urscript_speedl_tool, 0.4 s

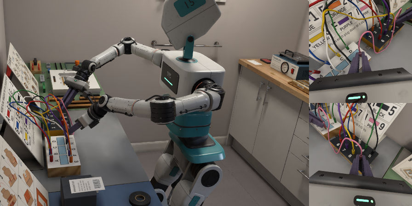R -394 765 1635, -40 71 -58, -82 0 57, 11. L -306 764 1381, -67 71 22, 32 0 95, 10. Base. Camera 840, 4 39 92, 100 -10 0

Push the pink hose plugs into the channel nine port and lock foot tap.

speedl(in_tool([-0.027, 0.000, 0.021, 0.01, -0.06, -0.01]), a=5) # right
rq_move(255) # right
speedl(in_tool([-0.027, 0.001, 0.021, -0.01, -0.04, 0.00]), a=5) # left
rq_move(255) # left
set_base([0.000, 0.000, 0.000])
